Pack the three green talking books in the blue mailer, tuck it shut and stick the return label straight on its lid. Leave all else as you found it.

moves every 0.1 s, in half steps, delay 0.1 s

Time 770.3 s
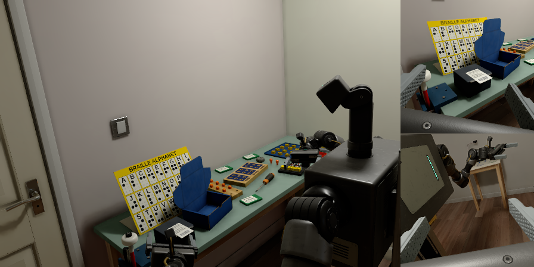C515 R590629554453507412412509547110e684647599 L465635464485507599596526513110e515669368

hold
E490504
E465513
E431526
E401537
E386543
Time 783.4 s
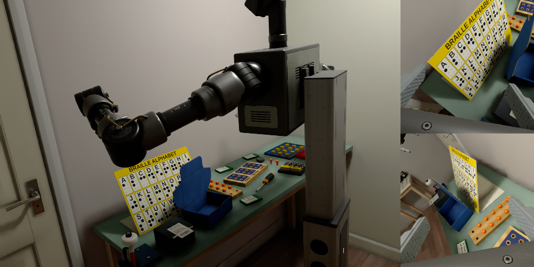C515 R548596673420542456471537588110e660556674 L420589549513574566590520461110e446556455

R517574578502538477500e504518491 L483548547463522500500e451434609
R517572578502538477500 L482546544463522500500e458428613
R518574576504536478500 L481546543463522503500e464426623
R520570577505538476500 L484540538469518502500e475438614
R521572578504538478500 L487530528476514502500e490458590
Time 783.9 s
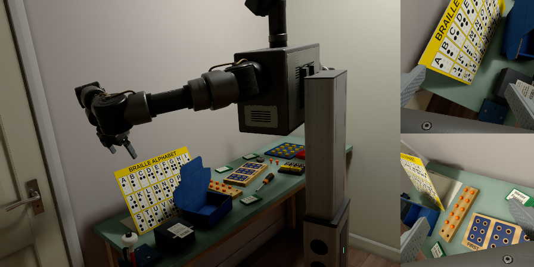C515 R552614692420557482506537593110e660559672 L415600560522589539580505441110e435541481

R523570577502538477500 L492516514484508501500e495474561
R521570573502536477500
R521568573505536476500
R522570574505536476500 L500502497
R524570575505538476500
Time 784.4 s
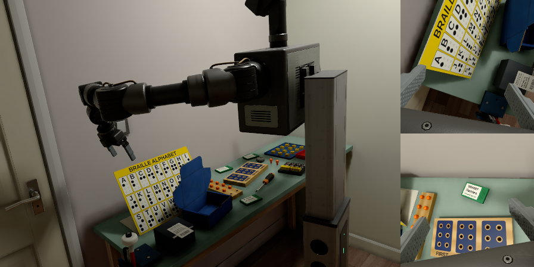C515 R557631710431572507540530587110e657564673 L414602563524593529578500437110e433535494

R523570577502538477500
R524570575502538477500
R524570575502538477500
R525568574505536476500
R525570574505536476500
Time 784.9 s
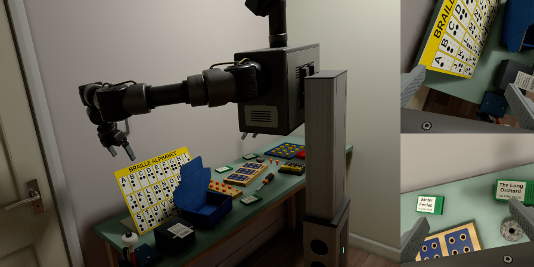C515 R563648728451583527569519570110e647574674 L414603563524593529578500437110e433535494

R527570575504538478500
R526568572504538478500
R523558560503532480500
R517544545502524484500
R511526528503514490500
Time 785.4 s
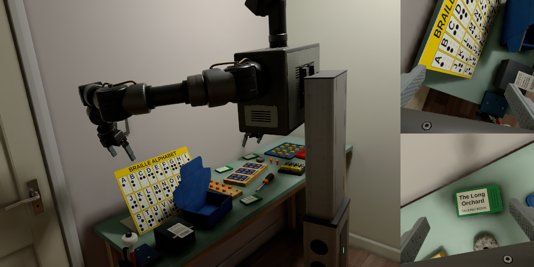C515 R569663744475589539588503548110e631583675 L414603563524593529578500437110e433535494

hold
R503502502501502498500
R500498500
hold
hold
R500502500
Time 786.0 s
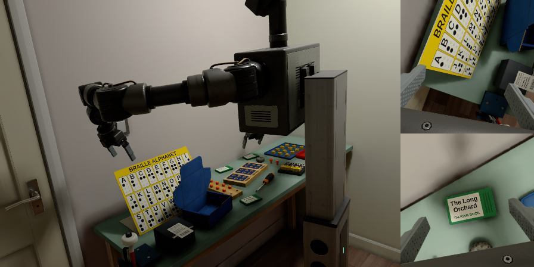C515 R570665747480589541590500544110e627585676 L414603563524593529578500437110e433535494

R502516501
R500538503
R498564506
R497582508
R497578510
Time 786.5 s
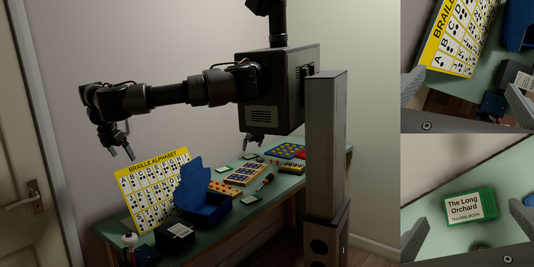C515 R570672747480589541590500544110e623587675 L414603562524593529578500437110e433535494

R496560512
R496538509
R496522505
R499510502
hold
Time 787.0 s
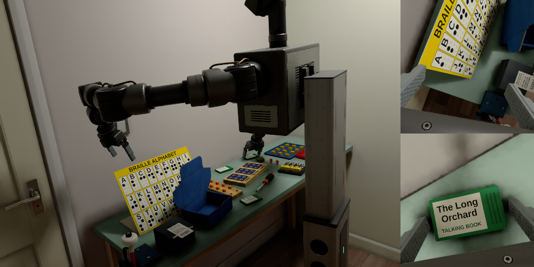C515 R569685750480589541590500544110e610591674 L414603563524593529578500437110e433535494

hold
hold
R500500500500500500460
R500500500500500500460
R500500500500500500460
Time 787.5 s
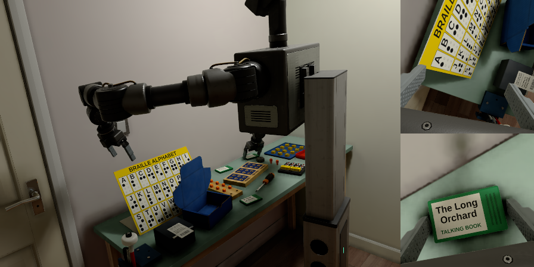C515 R569686750480589541590500544098e609591674 L414603563524593529578500437110e433535494

R501498498500500500490
R501496498500500500490
R504482495500500500490
R503462490e552498497
R502436474500498500500
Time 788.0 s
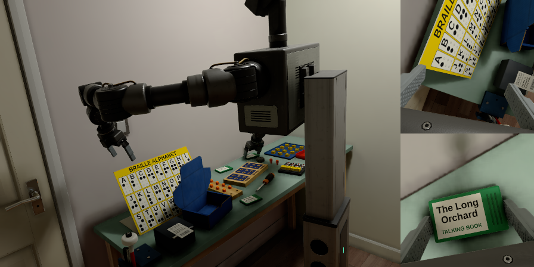C515 R569683749480589541590500544097e614591674 L414603563524593529578500437110e433535494

R498424456499496502500
R489434432499494502500
R477456410499492502500
R463476393500488500500
R458486386500488500500
